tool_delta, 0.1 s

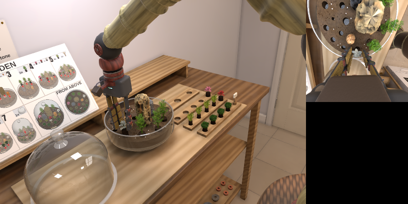R -151 496 713, 0 100 -1, 85 -1 -52, 35. Camera 644, -5 51 86, 100 9 0

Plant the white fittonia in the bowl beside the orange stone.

R500501511500500500492
